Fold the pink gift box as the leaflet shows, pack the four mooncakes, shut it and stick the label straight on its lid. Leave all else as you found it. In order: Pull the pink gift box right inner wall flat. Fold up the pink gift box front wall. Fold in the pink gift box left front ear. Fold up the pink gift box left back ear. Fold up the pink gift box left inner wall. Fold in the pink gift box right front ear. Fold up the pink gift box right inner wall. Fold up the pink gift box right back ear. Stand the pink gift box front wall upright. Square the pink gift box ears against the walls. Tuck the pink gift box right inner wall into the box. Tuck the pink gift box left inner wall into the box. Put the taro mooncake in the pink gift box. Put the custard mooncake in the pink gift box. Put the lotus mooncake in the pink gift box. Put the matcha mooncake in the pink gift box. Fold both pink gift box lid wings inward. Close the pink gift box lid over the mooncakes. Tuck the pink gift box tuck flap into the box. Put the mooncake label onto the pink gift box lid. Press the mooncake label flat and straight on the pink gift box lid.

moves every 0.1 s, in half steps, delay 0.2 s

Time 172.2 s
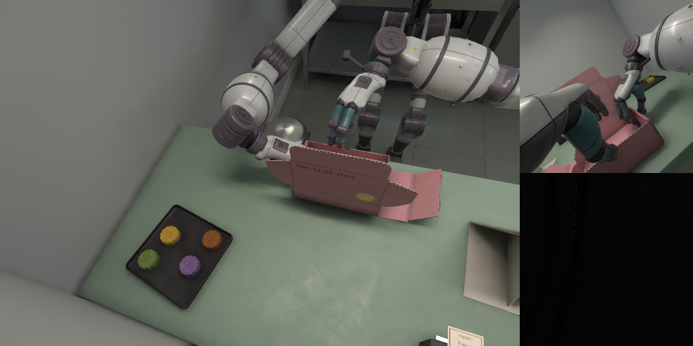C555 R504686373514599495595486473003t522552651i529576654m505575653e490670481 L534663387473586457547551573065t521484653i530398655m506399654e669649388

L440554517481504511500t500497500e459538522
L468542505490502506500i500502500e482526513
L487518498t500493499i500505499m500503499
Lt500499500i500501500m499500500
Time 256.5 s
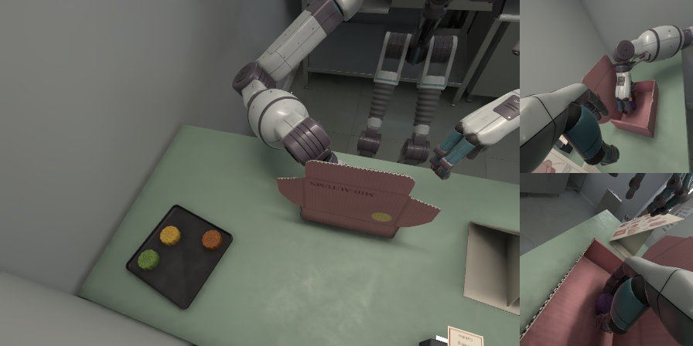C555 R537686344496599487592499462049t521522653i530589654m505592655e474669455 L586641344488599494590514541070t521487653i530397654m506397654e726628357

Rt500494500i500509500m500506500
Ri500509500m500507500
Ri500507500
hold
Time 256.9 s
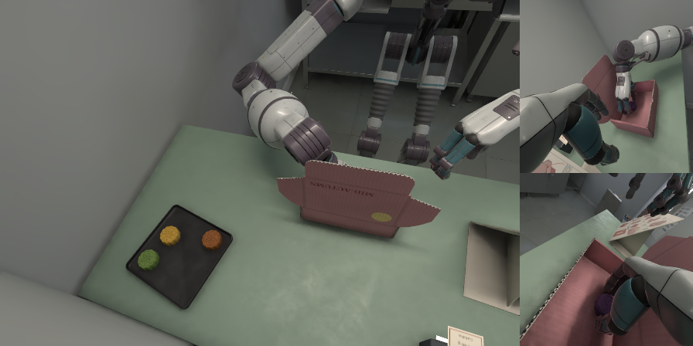C555 R537686344496599487592499462059t521517653i530595654m505597655e474669455 L586642344488599494590514541070t521487653i530397654m506397654e726628357

hold
R500492500
R500456500
R500416500
R500392500
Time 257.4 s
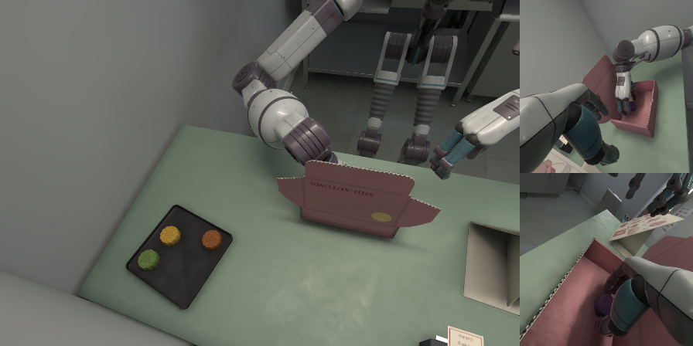C555 R537685344496599487592499462064t521516653i530600654m505600655e474669455 L586642344488599494590514541070t521487653i530397654m506397654e726628357

R496396505i500501500m500501500
R469420533t500496500i500505500m500504500e472458512
R441446564t500493500i500507500m500506500e457464559
R417464579
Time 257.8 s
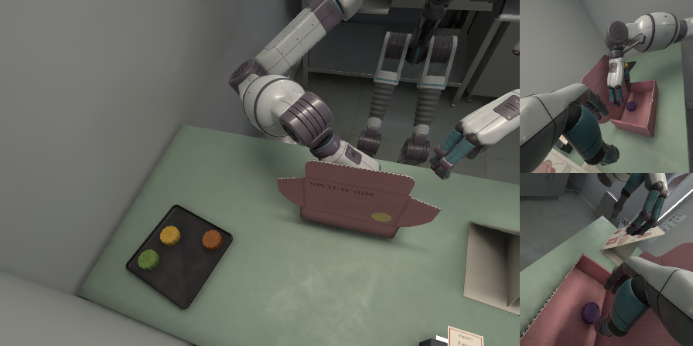C555 R536666344496599487592499462065t521516653i530600654m505601655e473662449 L586641344488599494590514541070t521487653i530397654m506397654e726628357

R408472575
R396484564
R386492551
R380500545
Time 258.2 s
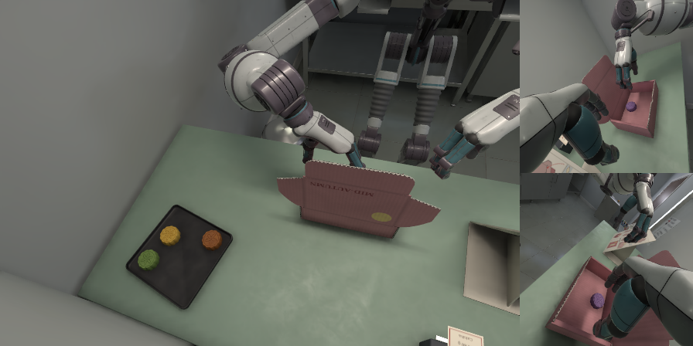C555 R521657358496599486592499462077t521509653i530607654m505606655e464655464 L586641345488599494590514541070t521487653i530397654m506397654e726628357

R378502542
R380502533
R381500521503504501500
R382500499504524500500e489476528
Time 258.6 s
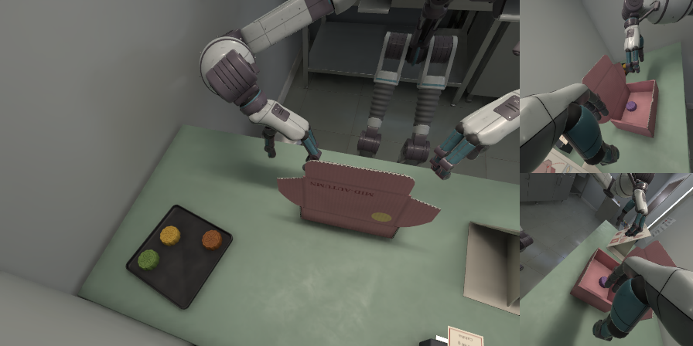C555 R497656368496599486592498462078t521509653i530607654m505607655e458650480 L586642344487599494590514541070t521487653i530397654m506397654e727628357

R384502479505546497500e491478520
R384502463507558496500e495482503
R383502454507562496500
R384502449507564496500
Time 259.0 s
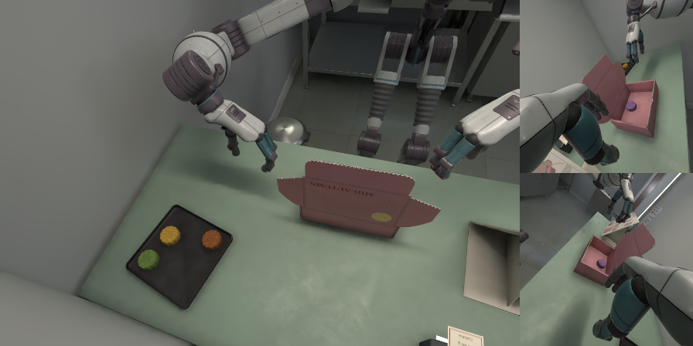C555 R473656369496599489585497447078t521509653i530607654m505607655e456646487 L586642344488599494590514541070t521487653i530397654m506397654e726628357

R384502444505562497500
R383504443505562497500
R381510444505560497500
R389524446504546500500
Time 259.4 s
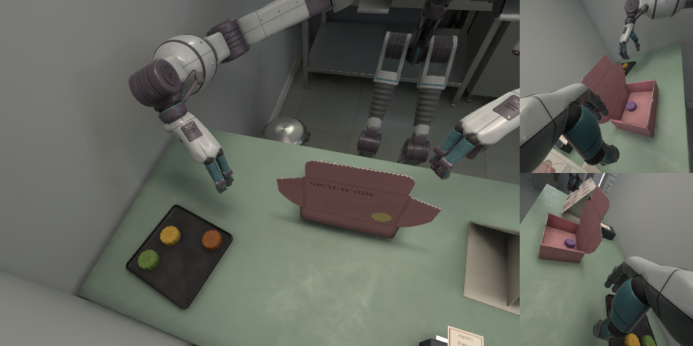C555 R449656359498600496554498416078t521509653i530607654m505607655e456644481 L586642344488599494590514541070t521487653i530397654m506397654e726628357

R400538448501530502500
R409554448499516503500
R420562450
R451544466
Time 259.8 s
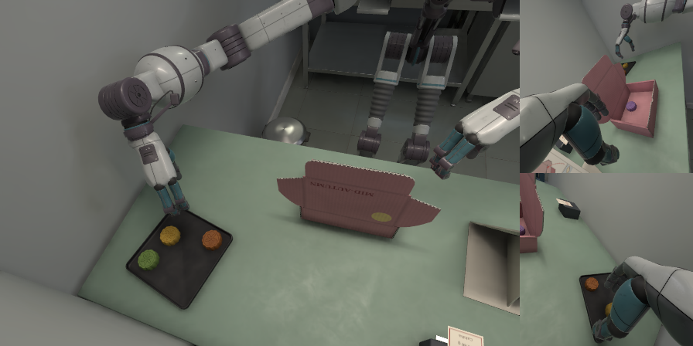C555 R426660348502600500524500403078t521509653i530607654m505607655e458642469 L586641344488599494590514541070t521487653i530397654m506397654e726628357

R483518487
hold
hold
hold
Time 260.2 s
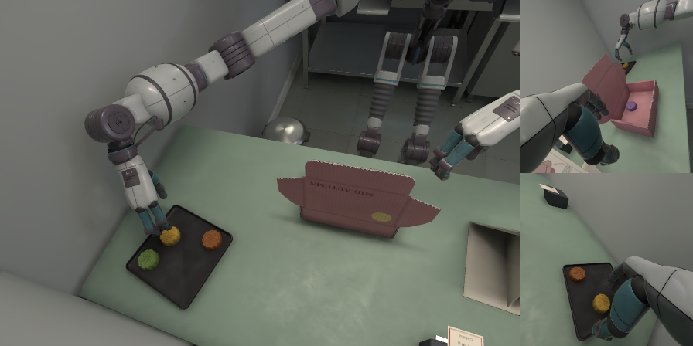C555 R414669342502600500522500402078t521509653i530607654m505607655e461642458 L586642344488599494590514541070t521487653i530397654m506397654e726628357

R496518482
R494532466
R497538460
R497538464501500502500
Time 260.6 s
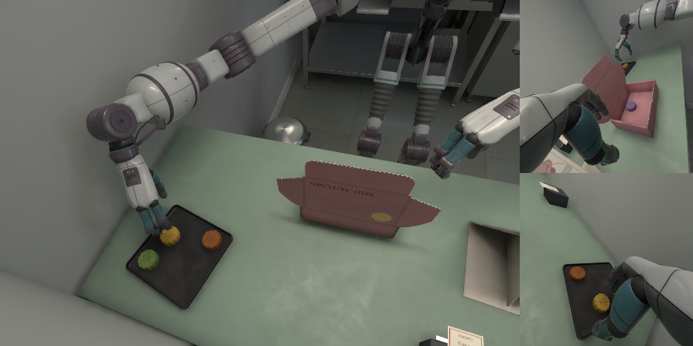C555 R414669341500600500522500402078t521509653i530607654m505607655e462642458 L586641345488599494590514541070t521487653i530397654m506397654e726628357

R498540473
R498544485
R499548494e504514500
R499548498e502514503
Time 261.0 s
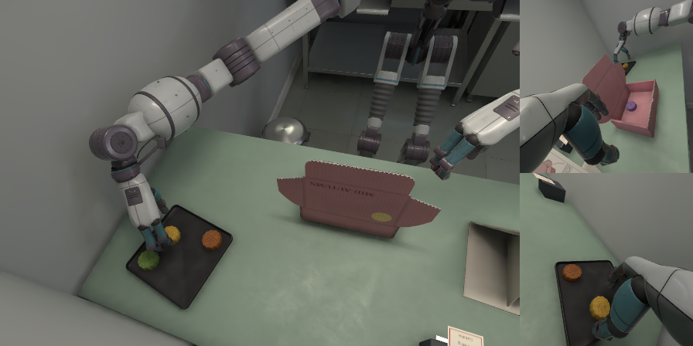C555 R413677333500600500522500402078t521509653i530607654m505607655e465642449 L586642344488599494590514541070t521487653i530397654m506397654e726628357

R500532500
hold
hold
Rt500503500i500498500m500498500
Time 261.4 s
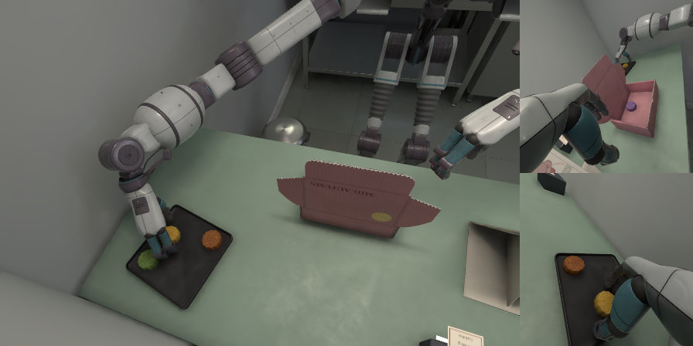C555 R413686333500600500522500402078t521509653i530607654m505607655e466645449 L586641344488599494590514541070t521487653i530397654m506397654e726628357

Rt500506500i500494500m500495500
hold
Rt500505500i500495500m500495500
Rt500504500i500495500m500495500
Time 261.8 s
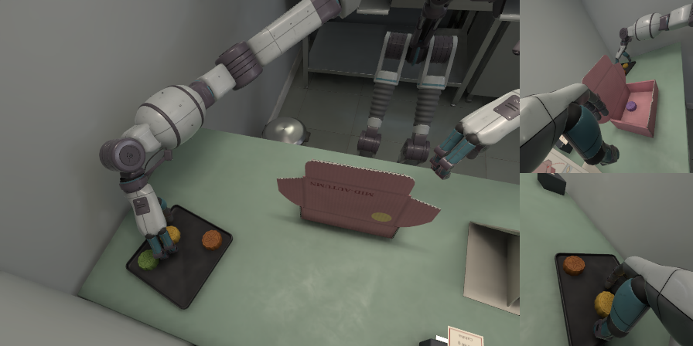C555 R413686333500600500522500402073t521511653i530604654m505604655e466645449 L586642344488599494590514541070t521487653i530397654m506397654e726628357

Rt500504500i500495500m500495500
Rt500504500i500495500m500495500
Rt500504500i500495500m500495500
Rt500504500i500495500m500495500
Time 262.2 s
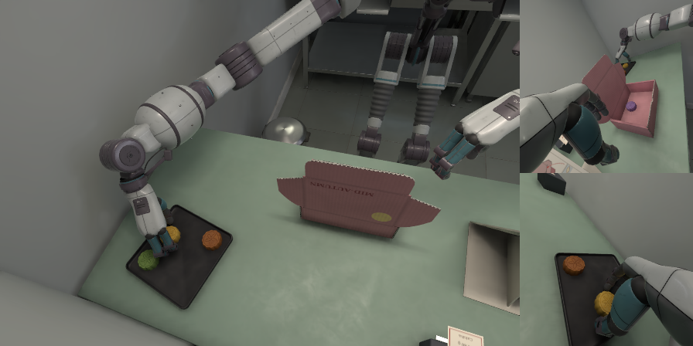C555 R413686333500600500522500402060t521517653i530598654m505598655e466645449 L586642344488599494590514541070t521487653i530397654m506397654e726628357

Rt500504500i500495500m500495500
Rt500504500i500495500m500495500
Rt500499500i500495500m500495500
Rt500503500i500499500m500499500
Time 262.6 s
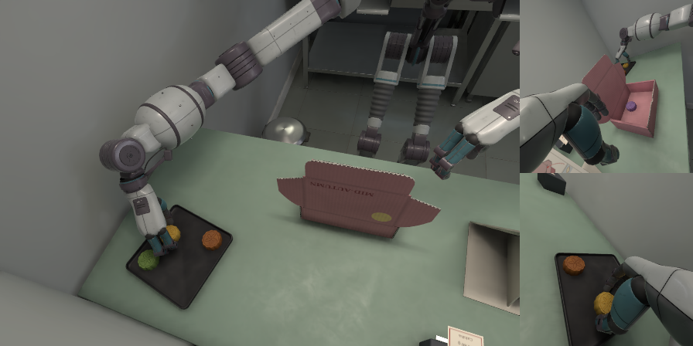C555 R413686333500600500522500402050t521522653i530591654m505592655e466645449 L586642344488599494590514541070t521487653i530397654m506397654e726628357

Rt501507499i500498499m500500499
Rt501512498i500497499m500499499
Ri500496499
Ri500494499m501495499
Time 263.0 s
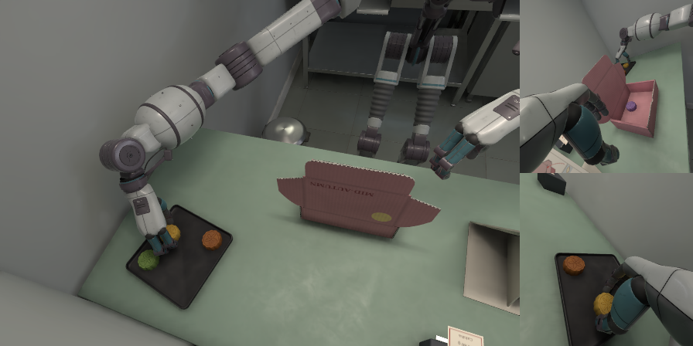C555 R413686333500600500522500402048t521522653i530590655m505590655e466645449 L586642344488599494590514541070t521487653i530397654m506397654e726628357

Ri500493499
Rt500509499
hold
hold
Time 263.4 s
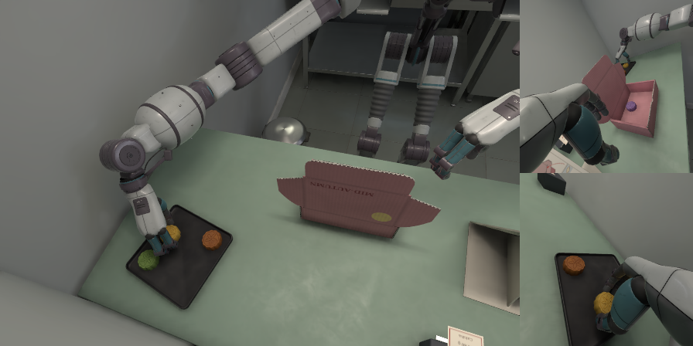C555 R413686333500600500522500402046t522523653i530590654m506590655e466645449 L586642344488599494590514541070t521487653i530397654m506397654e726628357

hold
hold
R500498500
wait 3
R501454502
R508408505
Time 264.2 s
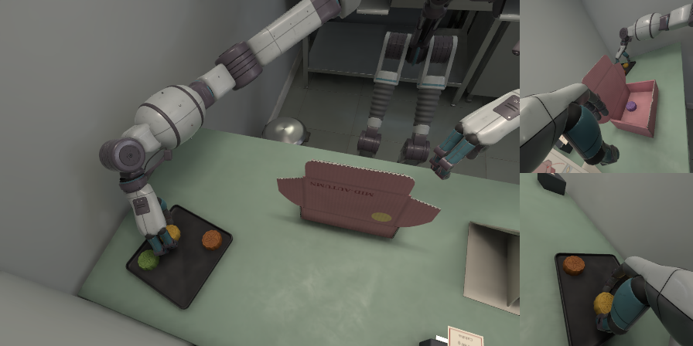C555 R413686333500600500522500402046t521523653i530589654m506590655e466645449 L586642344488599494590514541070t521487653i530397654m506397654e726628357

R525386515
R547400530
R564416540
R579432548501496497500e473500575
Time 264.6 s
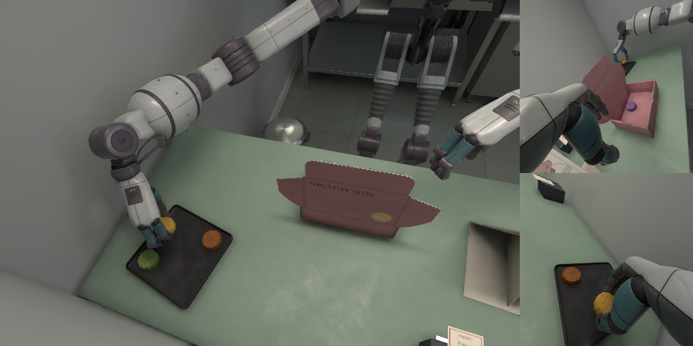C555 R414674333500600500522500402046t521523653i530589654m506590655e464641451 L586642344488599494590514541070t521487653i530397654m506397654e726628357

R589454554501478497500
R596472558501456497500
R602486560501444497500
R606498562502442496500
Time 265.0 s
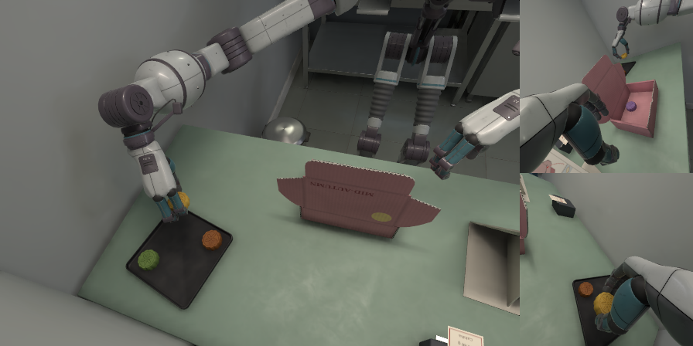C555 R431657344499600500527500404046t521523653i530589654m506590655e459641466 L586642345488599494590514541070t521487653i530397654m506397654e726629357

R606502562502442496500
R606500562502442496500
R606500562502440496500
R606500559502442496500e500508512
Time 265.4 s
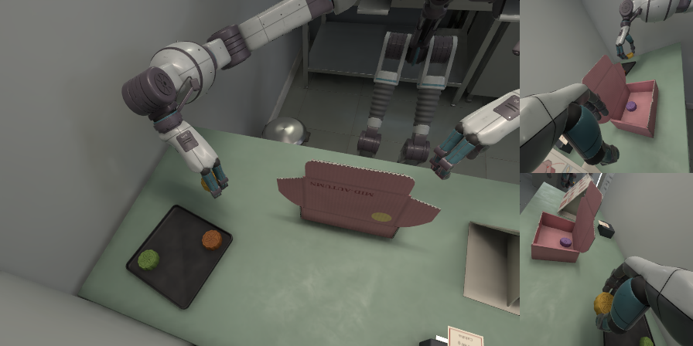C555 R453656356498600499563501422046t521523653i530589654m506590655e458644474 L586642344488599494590514541070t521487653i530397654m506397654e726628357

R606502550504444495500
R608500539504450495500
R614502517502468496500
R618500498
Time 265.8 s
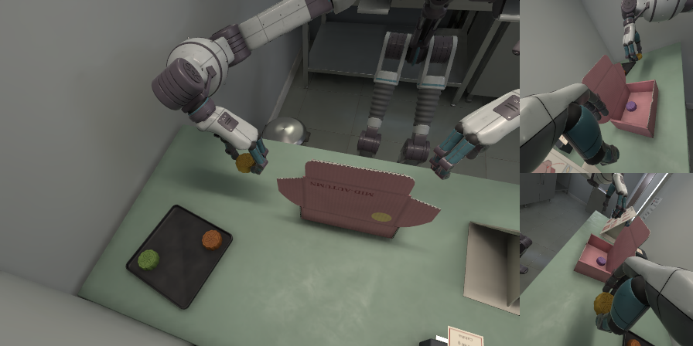C555 R475655369498600499588501453046t521523653i530589654m506590655e457646478 L586641344488599494590514541070t521487653i530397654m506397654e726628357

R619500484t502510499m500496499
R619500476e517518455
R622500473e520518448
R622502473e524520443
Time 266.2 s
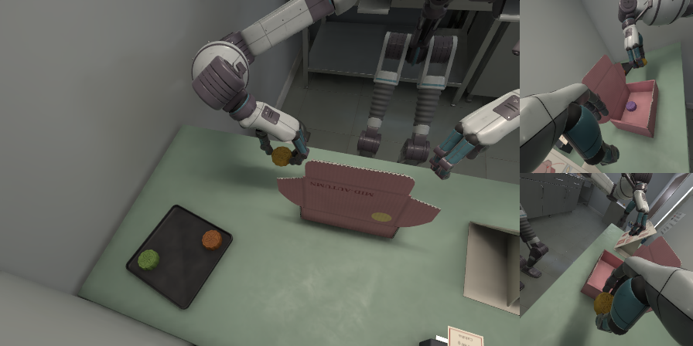C555 R499656370499600500594501466046t521523653i530589654m506590655e460651473 L586642344488599494590514541070t521487653i530397654m506397654e726628357

R623508472e530524437
R621516468e534528437
R604538463e537532445
R579552464
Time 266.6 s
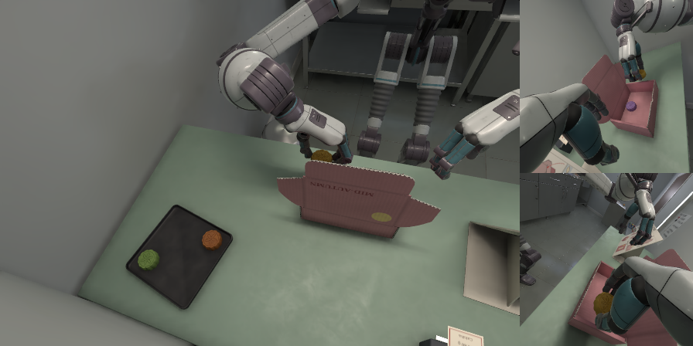C555 R524656365499600500594501466046t522523653i530589654m506590655e465655461 L586642344488599494590514541070t521487653i530397654m506397654e726628357

R542540477
R514516492
hold
hold
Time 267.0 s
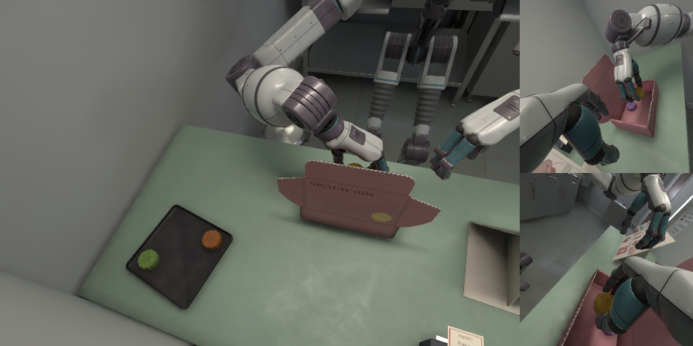C555 R541664358499600501594501466046t522523653i530589654m506590655e471661452 L586642344488599494590514541070t521487653i530397654m506397654e726628357

R499520498
R499542494
R497552495500498500500
R498550497t500510499
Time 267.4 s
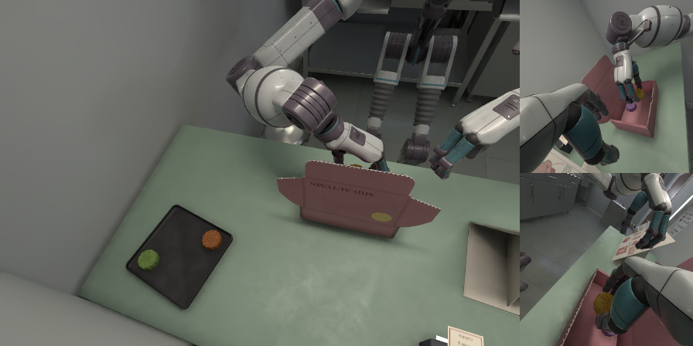C555 R541665358500600500594500466046t522523653i530589654m506590655e471661452 L586641345488599494590514541070t521487653i530397654m506397654e726628357

R499550498
R500550500
R500550500
R500548500t500508499i500496499m500497499
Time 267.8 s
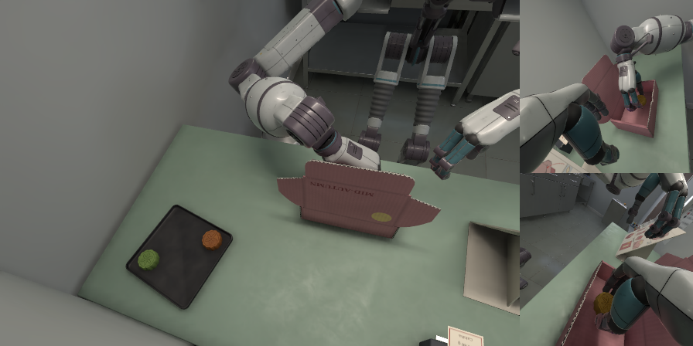C555 R541676357500600500594500467046t522523653i530589654m506590655e472666455 L586642344488599494590514541070t521487653i530397654m506397654e726628357

R500532500t500503500i500499500m500499500
Rt500499500i500501500m500501500
hold
Rt500499500i500501500m500501500
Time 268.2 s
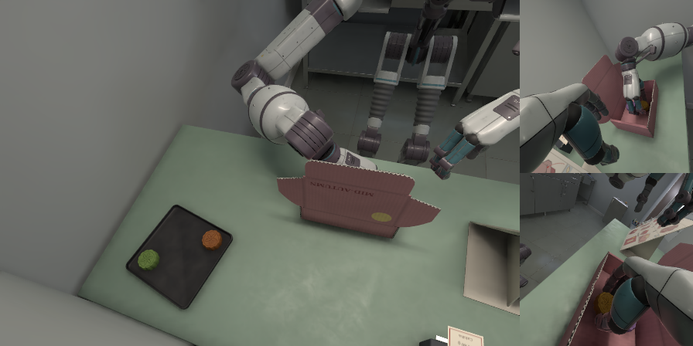C555 R541686357500600500594500467047t522522653i530590654m506590655e473670458 L586642344488599494590514541070t521487653i530397654m506397654e726628357

Rt500499500i500501500m500501500
Rt500497500i500503500m500503500
Rt500494500i500507500m500507500
Ri500508500m500508500
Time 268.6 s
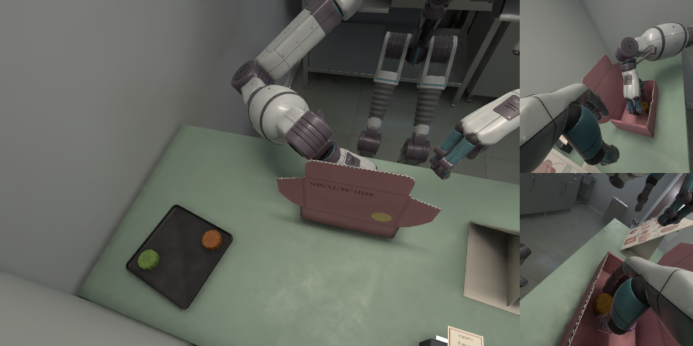C555 R541686357500600500594500467050t522521654i530591654m506592655e473670458 L586642344488599494590514541070t521487653i530397654m506397654e726628357

Rt500497500
hold
hold
R500492500
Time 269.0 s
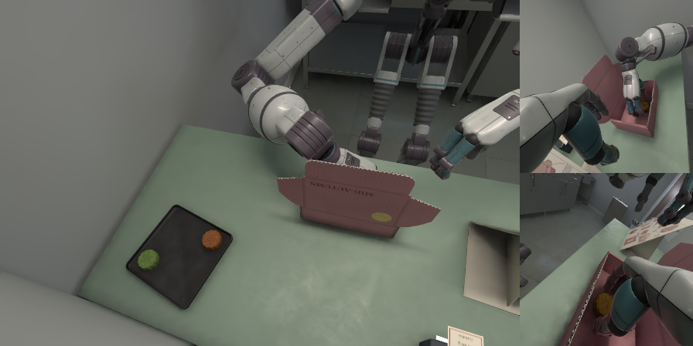C555 R541686357500600500594500467064t522515654i530599654m506600655e473669458 L586642344488599494590514541070t521487653i530397654m506397654e726628357

R500456500
R499416498
R501392497
R496396500i500501500m500501500
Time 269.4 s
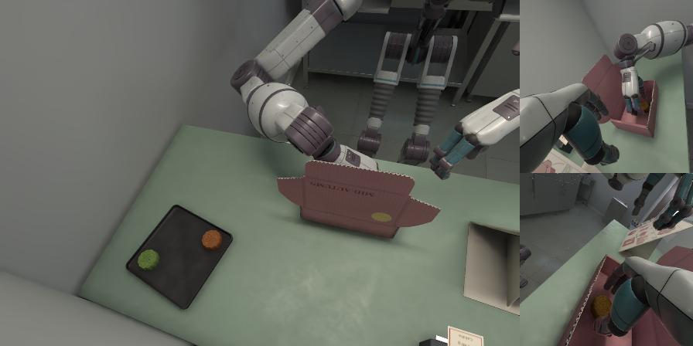C555 R541680357500600500594500467065t522515654i530600654m506600655e473668457 L586642344488599494590514541070t521487653i530397654m506397654e726628357

R454416505t500496500i500505500m500504500
R407442510t500493500i500507500m500507500e468456524
R378464518
R371474527
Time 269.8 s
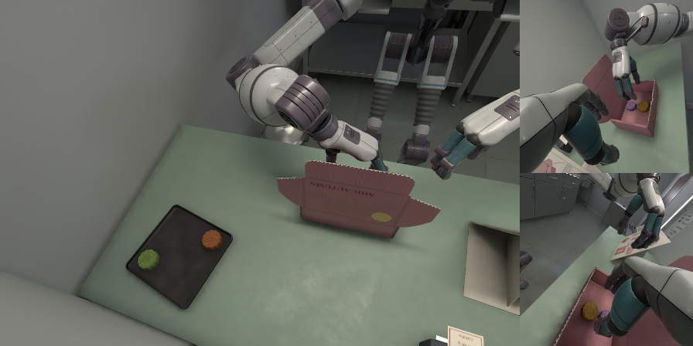C555 R538662357500600499594500467067t522514654i530602654m506602655e471660452 L586642344488599494590514541070t521487653i530397654m506397654e726628357

R369486535
R371494539
R387500538
R407500531501502502500
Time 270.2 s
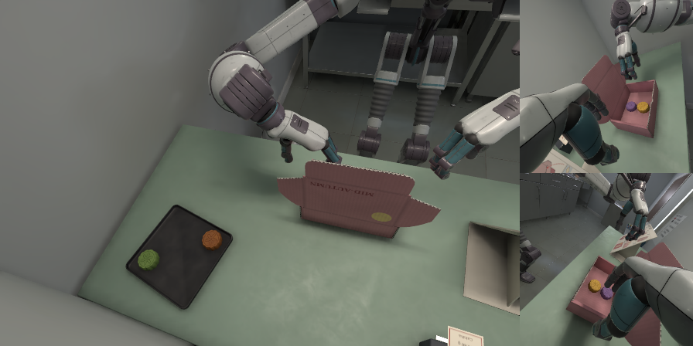C555 R508656363500600499594499467078t522509654i530607654m506607655e464653463 L586642344488599494590514541070t521487653i530397654m506397654e726628357

R430500519501514502500
R446502507501528502500
R455502499501546502500e485482552
R459500494501560502500
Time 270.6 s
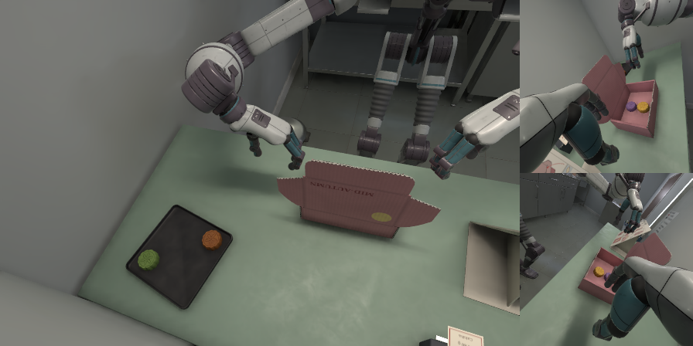C555 R490655368501600499592499461078t522509654i530607654m506607655e460650473 L586642344488599494590514541070t521487653i530397654m506397654e726628357

R460500492501566502500
R461502486498566501500
R463500478498566501500
R466500471498568501500
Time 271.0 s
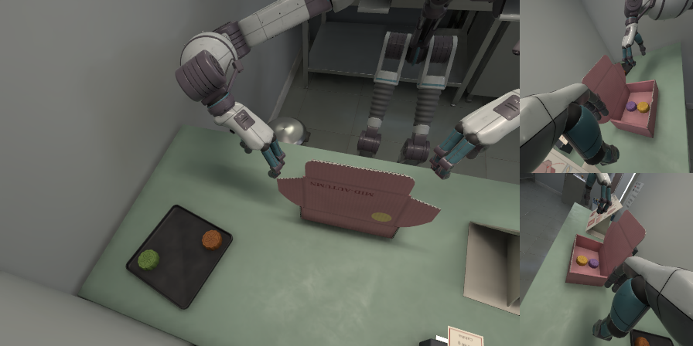C555 R481656367500600501568501427078t522509654i530607654m506607655e457647484 L586641345488599494590514541070t521487653i530397654m506397654e726628357

R469500465498568501500
R473500463497568502500
R478500464498566504500
R480502468499566503500
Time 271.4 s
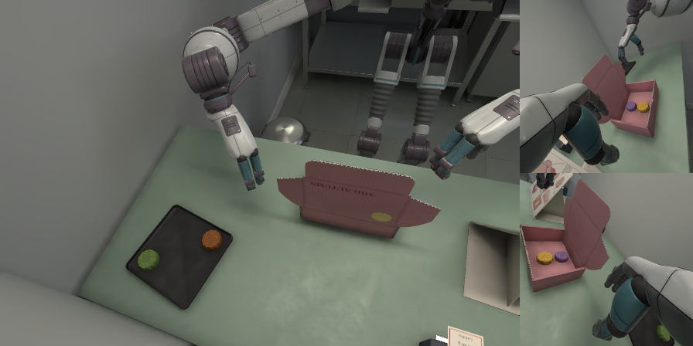C555 R474655361501600501526501403078t522509654i530607654m506607655e456645489 L586642344488599494590514541070t521487653i530397654m506397654e726628357

R481502465499566503500
R478502460498568504500
R476502456498568504500
R474506457499566503500e514510438
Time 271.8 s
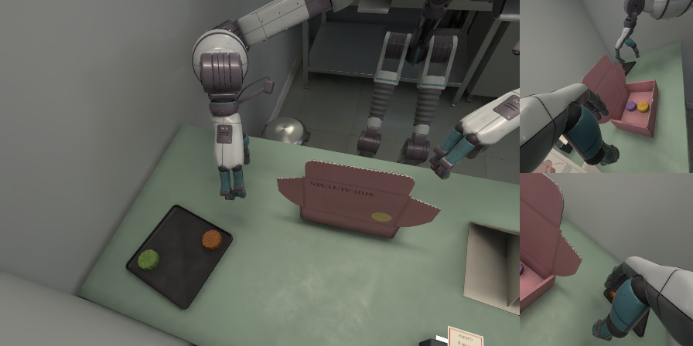C555 R469656354501600501478501402078t522509654i530607654m506607655e456645484 L586641344488599494590514541070t521487653i530397654m506397654e726628357

R474508457499566503500e517508431
R475512459499568503500e521510426
R479514461500568504500
R479516466500564504500
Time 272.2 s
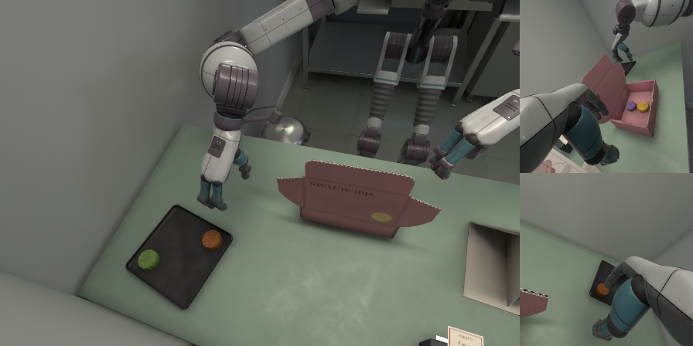C555 R463657346501600500436501424078t522509654i530607654m506607655e459647472 L586642344488599494590514541070t521487653i530397654m506397654e726628357

R480518468502552503500
R477522467502538503500
R466538453501520502500
R456552443499508503500
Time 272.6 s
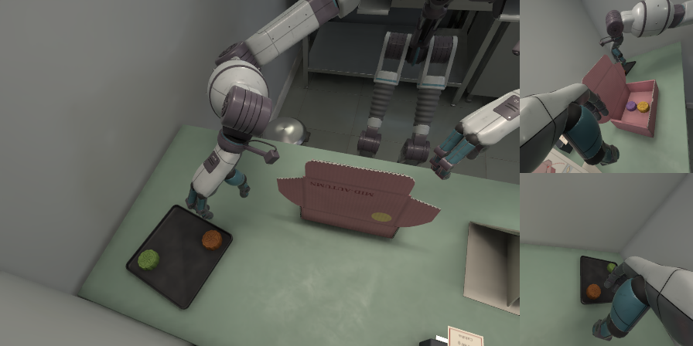C555 R458660339501600500410501456078t522509654i530607654m506607655e464650457 L586642344488599494590514541070t521487653i530397654m506397654e726628357

R467542457
hold
hold
hold
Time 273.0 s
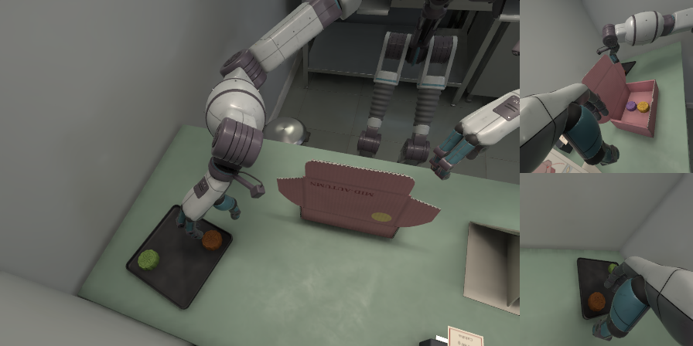C555 R451668329501600500408501462078t522508654i530607654m506608655e469652449 L586642344488599494590514541070t521487653i530397654m506397654e726628357

hold
hold
R499504498
R499504498
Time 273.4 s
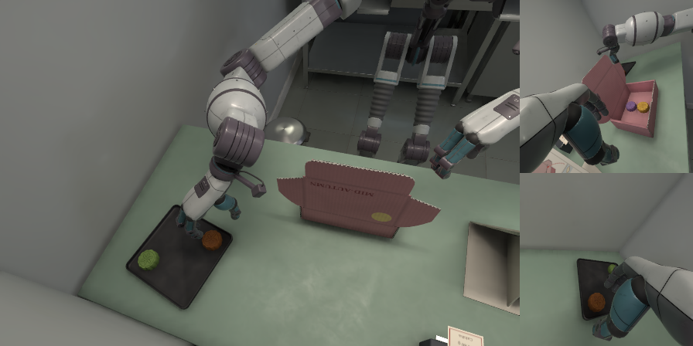C555 R452668330500600500408500462078t522508654i530607654m506608655e469652449 L586641345488599494590514541070t521487653i530397654m506397654e726628357

hold
hold
hold
R491514494
R481528488e500500500
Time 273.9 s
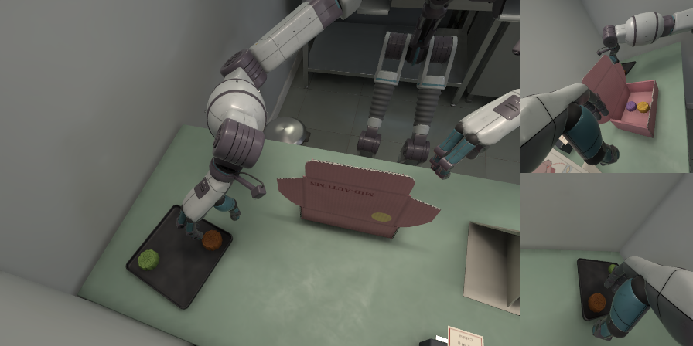C555 R451668329500600500408500462078t522508654i530607654m506608655e469652449 L586642344488599494590514541070t521487653i530397654m506397654e726628357

R476536487
R476532487
R481536488
R486538492
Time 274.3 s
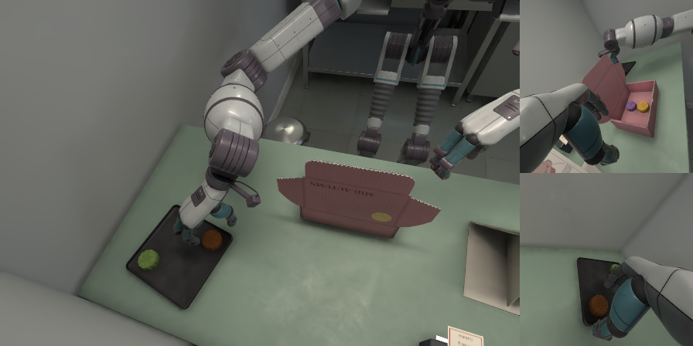C555 R448674327500600500408500462078t522508654i530607654m506608655e469652449 L586642344488599494590514541070t521487653i530397654m506397654e726628357

R492542495
R496538498
R491526496
R481512493
